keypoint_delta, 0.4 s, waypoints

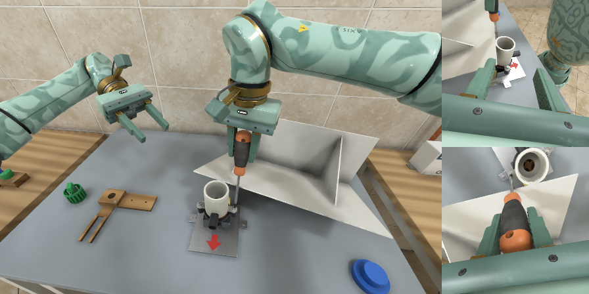R 45 257 300, -1 100 -1, -91 0 41, 33. L -155 238 359, 70 45 -55, -61 -1 -79, 54. Base. Head 8 39. Camera 487, 0 63 78, 100 0 0

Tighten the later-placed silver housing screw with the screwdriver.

R507504495468499509536500491 L500500500 B500500500
